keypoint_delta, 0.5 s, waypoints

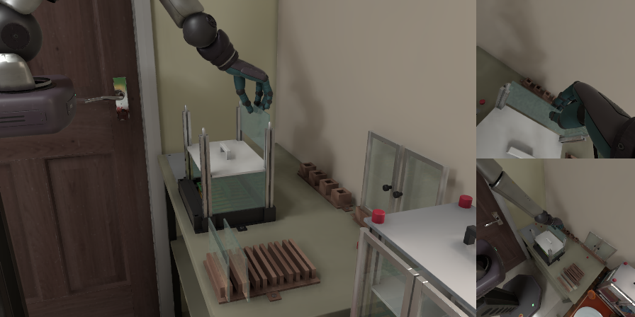R 36 245 1020, 9 99 6, 95 -10 30, 0, tips 15 41 124, 21 55 126, 4 56 125, -13 57 122, -28 70 109. Base. Camera 506, 0 35 94, 100 1 0

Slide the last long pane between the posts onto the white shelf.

R499534500502501498502501498t500509497i500493497m500497499r500500500l501500500 B501500500
